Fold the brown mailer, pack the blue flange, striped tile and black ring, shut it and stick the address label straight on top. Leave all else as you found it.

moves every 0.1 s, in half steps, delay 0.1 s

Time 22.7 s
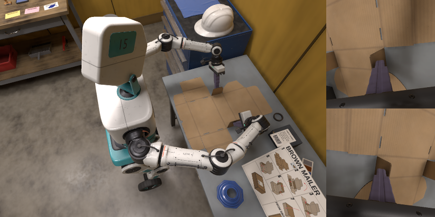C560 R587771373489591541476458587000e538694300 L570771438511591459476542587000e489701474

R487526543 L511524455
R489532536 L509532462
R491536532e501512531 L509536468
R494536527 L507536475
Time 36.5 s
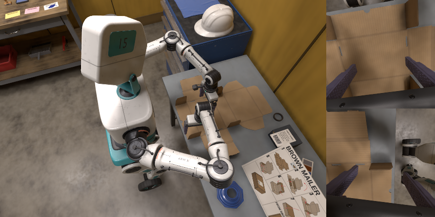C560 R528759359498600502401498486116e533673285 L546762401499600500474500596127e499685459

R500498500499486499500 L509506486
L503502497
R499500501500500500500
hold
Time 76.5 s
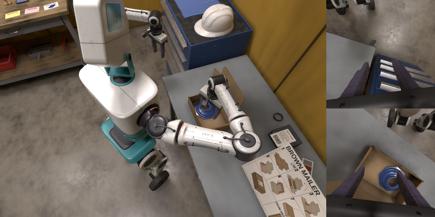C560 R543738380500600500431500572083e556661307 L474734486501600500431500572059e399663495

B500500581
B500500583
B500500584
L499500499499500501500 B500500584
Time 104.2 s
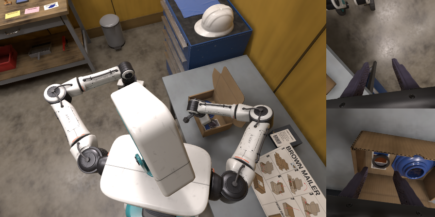C560 R552764379547587514471500596066e582679338 L445734397500600500402500522059e378662362

R477436489494480508500
R485454489492474512500
R489470491492472515500
R491478492492472515500
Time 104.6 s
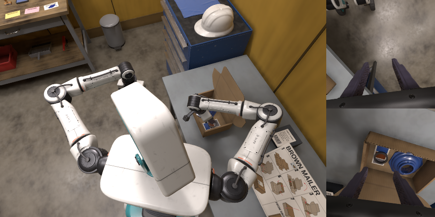C560 R547752377539591517457501590066e586672335 L445734397500600500402500522059e378663362

R492478491492470515500
R491476490492470515500
R492478491493472514500
R495486494494484508500
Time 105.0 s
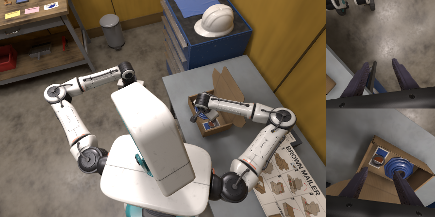C560 R545747375526595519440500580066e594669329 L445734397500600500402500522059e378663362

hold
R500500500500500500500
hold
hold
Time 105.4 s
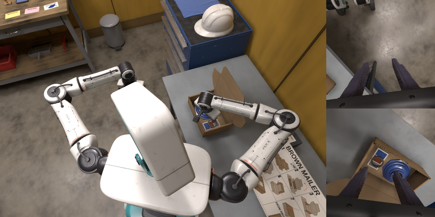C560 R545745374521596519434500575066e596668326 L445734397500600500402500522059e378663362

hold
hold
B500500503
B500500512
B500500524
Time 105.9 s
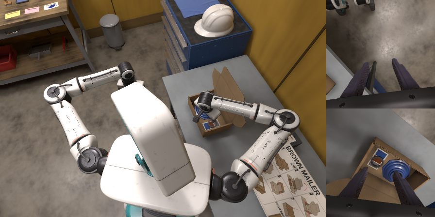C560 R545745374521596519434500575066e596669327 L445734397500600500402500521059e378663362

R497500503 L497500500 B500500537
B500500548
B500500557
B500500565
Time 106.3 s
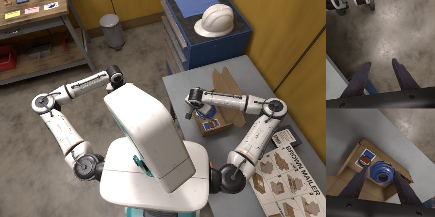C560 R531746382518596521425500566066e589669339 L429734391500600500400500509059e369663351

L499500499 B500500571
R497500500500498500500 B500500574
B500500576
B500500575
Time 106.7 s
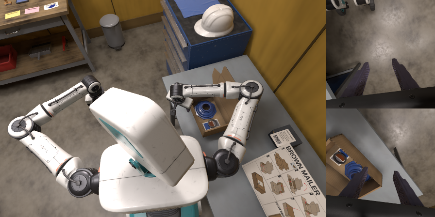C560 R506746391513596524412500548066e573669361 L405734378500600500401500487059e355663327

B500500572
B500500566
B500500559
B500500551
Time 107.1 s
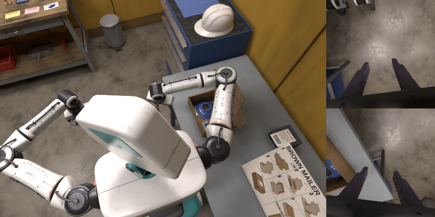C560 R481746395508596527404500528066e552669380 L385734360500600500406500466059e347663299

R503500500 B500500540
Re501490499 L501500501 B500500528
B500500516
R501498501500502500500 L503500503 B502500505
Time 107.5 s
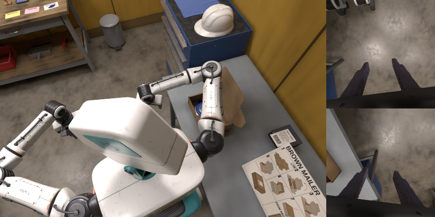C560 R468745394505596528402500518066e538668388 L376734349500600500410500456059e345663282

R503500500 B508500500
L500500503 B518500499
B529500500
B539500501
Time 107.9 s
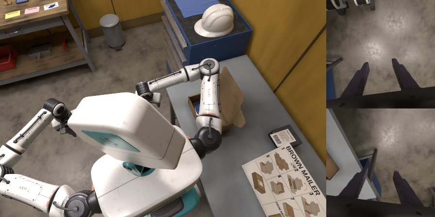C560 R466745399505596528402500518066e536667392 L374734354500600500410500456059e343663284

B547500501
B553500500
B559500500
B564500501
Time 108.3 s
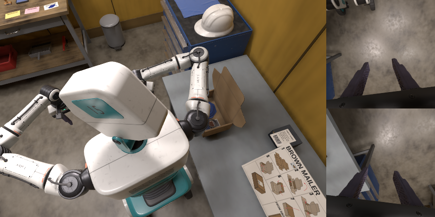C560 R456745418505596527402500518066e527667409 L364734373500600500410500456059e335663302

B567500501
B567500501
B567500500
B565500500
